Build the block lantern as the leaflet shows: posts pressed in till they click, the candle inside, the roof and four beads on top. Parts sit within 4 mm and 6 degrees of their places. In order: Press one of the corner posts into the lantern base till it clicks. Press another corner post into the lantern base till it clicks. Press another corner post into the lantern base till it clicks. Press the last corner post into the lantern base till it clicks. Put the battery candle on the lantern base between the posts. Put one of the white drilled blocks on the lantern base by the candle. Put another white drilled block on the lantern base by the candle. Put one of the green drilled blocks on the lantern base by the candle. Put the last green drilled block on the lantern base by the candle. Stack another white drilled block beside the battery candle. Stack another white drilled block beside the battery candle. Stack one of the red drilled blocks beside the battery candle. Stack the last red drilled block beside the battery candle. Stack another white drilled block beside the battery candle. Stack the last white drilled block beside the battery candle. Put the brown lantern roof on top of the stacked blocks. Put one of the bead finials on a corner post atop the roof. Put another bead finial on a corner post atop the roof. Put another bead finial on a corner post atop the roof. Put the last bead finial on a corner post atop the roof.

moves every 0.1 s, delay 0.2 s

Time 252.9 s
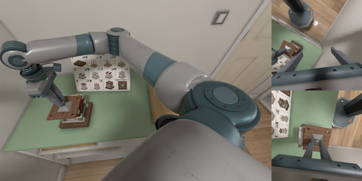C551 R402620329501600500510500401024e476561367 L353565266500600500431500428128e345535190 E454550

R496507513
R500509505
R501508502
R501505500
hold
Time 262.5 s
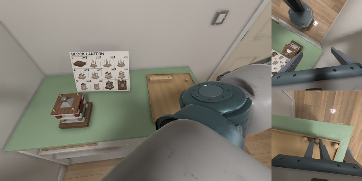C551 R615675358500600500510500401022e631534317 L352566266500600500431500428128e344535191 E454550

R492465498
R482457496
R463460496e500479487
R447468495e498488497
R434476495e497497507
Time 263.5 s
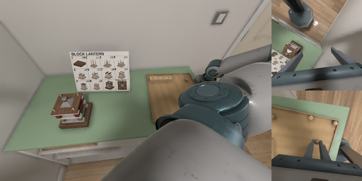C551 R586655356501600500510500401022e630527315 L352566266500600500431500428128e344535191 E454550

R427481503e485526541
R427482504e480528547
R427483503e477530550
R427483502e471535553
R427483500
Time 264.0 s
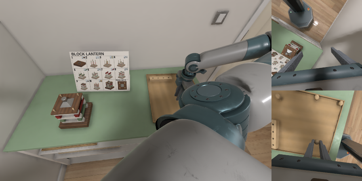C551 R558648358501600500510500401022e625535329 L352566266500600500431500428128e344535191 E454550

R427483498
R427484495
R427484493
R427485490
R427484488
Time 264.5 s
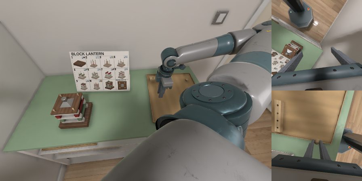C551 R529642358501600500510500400022e612548350 L352565266500600500431500428128e344535191 E454550

R428484486
R429484483e422526546
R429484480
R430484478
R430485476
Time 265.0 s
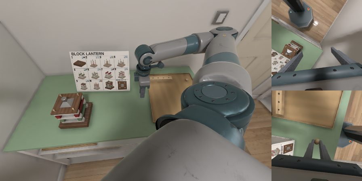C551 R501636353501600500510500400022e586561370 L353565266500600500431500428128e344535190 E454550

R431486475
R431487474
R430488475
R430490475
R429492476
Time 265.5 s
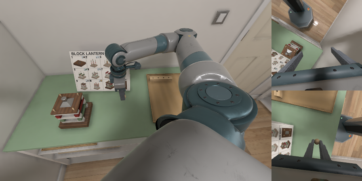C551 R473630343501600500510500401022e551568382 L353565266500600500431500428128e345535190 E454550

R429494477
R429496478
R428497480
R428498483501500501500e426498482
R427499485
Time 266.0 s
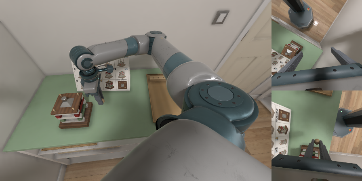C551 R445628335501600500510499401022e518571382 L353565266500600500431500428128e345535190 E454550

R427500486
R427500488
R429500489
R434500490
R442500492
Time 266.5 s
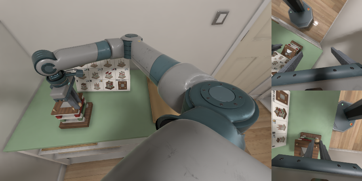C551 R416628329502600500510500401022e490571374 L353566266500600500431500428128e345535190 E454550

R456500494
R470499496
R484499498
hold
hold
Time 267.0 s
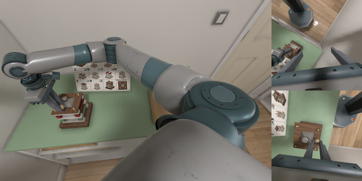C551 R397629326501600500510500401022e472570364 L353566266500600500431500428128e345535190 E454550

hold
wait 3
R502499501
R503499501
hold
hold
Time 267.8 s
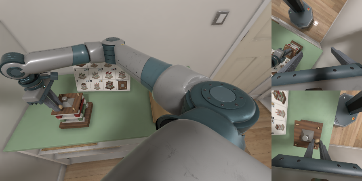C551 R395629326501600500510500401022e471569363 L353566266500600500431500428128e345535190 E454550

hold
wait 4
R492500499
R482501498
R473501497
R471502497
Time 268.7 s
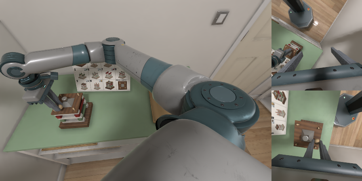C551 R394629326501600500510500401022e471569363 L353566266500600500431500428128e345535190 E454550

R477504498500500501500
R486507499
R495509500
R500509500
R501506500
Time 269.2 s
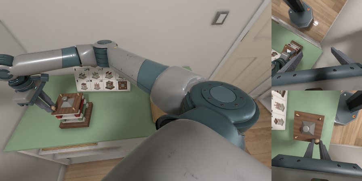C551 R385631325501600500510500401022e464569357 L353566266500600500431500428128e345535190 E454550

hold
hold
hold
hold
R502502500
R502505500
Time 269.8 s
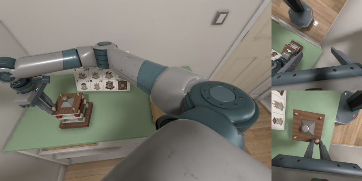C551 R385633325500600500510500401022e464571356 L353566266500600500431500428128e345535190 E454550

R501507500
R501507500
R501505500
hold
hold
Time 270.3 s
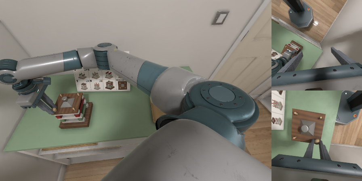C551 R384635325500600500510500401022e464572356 L353566266500600500431500428128e345535190 E454550

hold
R501502500500500500515
R501502500500500500509
hold
R502498500
R502496500
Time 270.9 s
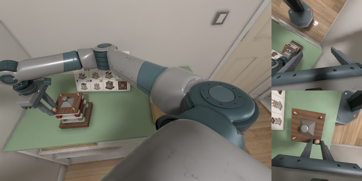C551 R384636325501600500510500401031e463573356 L353566266500600500431500428128e345535190 E454550

R502488500
R503479500e499486502
R513469500
R526466501500500500507
R545473501
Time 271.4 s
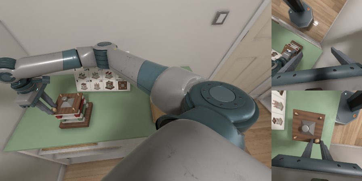C551 R385632325500600500510500401031e464571356 L353566266500600500431500428128e345535190 E454550

R561483503
R571493503
R576497503
R577499504
R578499504
